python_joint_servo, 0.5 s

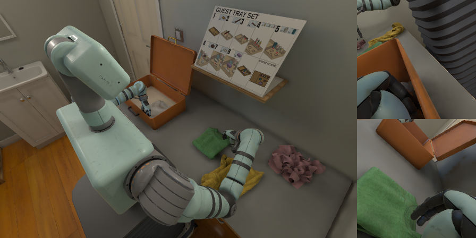R joints 28 18 -9 88 87 -99 -21, 486 -128 104, 4 10 -99, 31 95 11, 39, tips 12 14 105, 18 65 105, 3 66 105. L joints 8 48 -2 76 132 -129 -36, 301 414 40, -34 -3 -94, -9 100 0, 0, tips 18 -37 68, 15 -39 104, 5 -36 63. Torso joints 329. Base. Camera -16 -378 836, 42 55 -72, 75 -66 -7
right.servo_j([0.493, 0.306, -0.153, 1.536, 1.518, -1.727, -0.372])
right.gripper.move(0.039)
right.move_thumb(0.012, 0.014, 0.105)
right.move_index(0.018, 0.065, 0.105)
right.move_middle(0.003, 0.066, 0.105)
left.servo_j([0.147, 0.832, -0.028, 1.323, 2.296, -2.249, -0.636])
left.gripper.move(0.000)
left.move_thumb(0.018, -0.037, 0.068)
left.move_index(0.015, -0.039, 0.104)
left.move_middle(0.005, -0.036, 0.063)
torso.move(0.329)
base.move(0.000, 0.000, 0.000)

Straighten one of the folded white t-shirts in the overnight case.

right.move_thumb(0.013, 0.013, 0.105)
left.servo_j([0.169, 0.846, -0.030, 1.271, 2.308, -2.266, -0.661])
left.move_index(0.015, -0.040, 0.105)
